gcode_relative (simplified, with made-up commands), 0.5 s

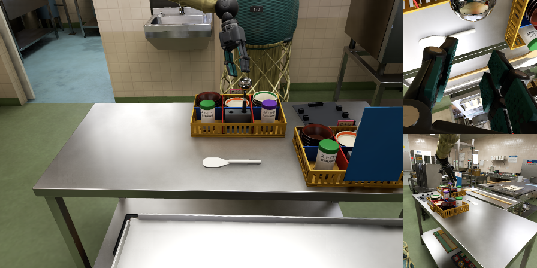R 707 -19 268, 53 28 -80, 18 89 43, 39. Base. Camera 1757 103 697, -80 -21 -56, -22 97 -4

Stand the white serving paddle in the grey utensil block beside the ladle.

G91 G1 X50.8 Y-7.6 Z-0.5 A12.0 B13.4 C-7.2 S39.2
